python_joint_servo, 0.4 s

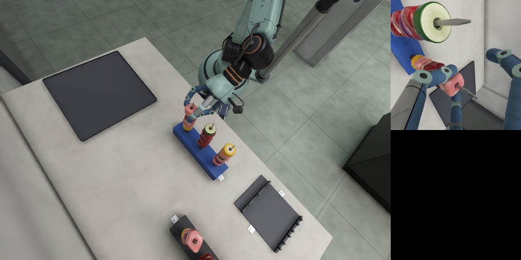R joints -8 -18 115 -47 43 107, 465 -66 233, 57 -41 -71, 12 -82 56, 56, tips 0 -6 146, 50 29 147, -38 23 147. Torso joints 63. Base. Camera 773 -45 743, -44 0 -90, -32 93 16
arm.servo_j([-0.133, -0.310, 2.011, -0.818, 0.751, 1.863])
arm.gripper.move(0.056)
arm.move_thumb(0.000, -0.006, 0.146)
arm.move_index(0.050, 0.029, 0.147)
arm.move_middle(-0.038, 0.023, 0.147)
torso.move(0.063)
base.move(0.000, 0.000, 0.000)

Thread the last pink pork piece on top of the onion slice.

arm.servo_j([-0.132, -0.309, 2.013, -0.819, 0.749, 1.865])
arm.gripper.move(0.070)
arm.move_thumb(0.000, -0.013, 0.147)
arm.move_middle(-0.050, 0.030, 0.147)
